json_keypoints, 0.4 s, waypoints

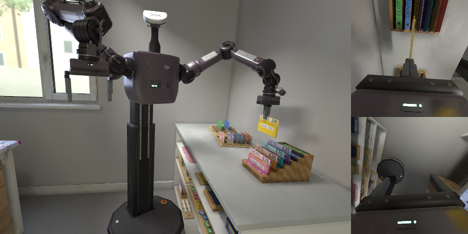R 313 -379 1137, 0 0 -100, 0 -100 0, 110. L 476 495 1033, 0 0 -100, -47 -88 0, 0. Base. Camera 948 -490 1198, -79 58 -19, 59 81 4
{"right": {"points": [312.9, -378.6, 1257.2, 313.3, -314.0, 1137.0, 313.3, -444.0, 1137.5]}, "left": {"points": [475.6, 494.9, 1153.2, 471.0, 486.6, 1033.2, 480.5, 504.2, 1033.3]}, "base": [0.0, 0.0, 0.000]}

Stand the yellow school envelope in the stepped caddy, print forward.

{"right": {"points": [321.2, -383.8, 1253.3, 320.7, -318.7, 1133.4, 320.7, -448.7, 1133.3]}, "left": {"points": [483.2, 490.0, 1152.3, 477.9, 482.1, 1032.2, 487.4, 499.7, 1032.3]}, "base": [74.8, -38.8, 0.003]}
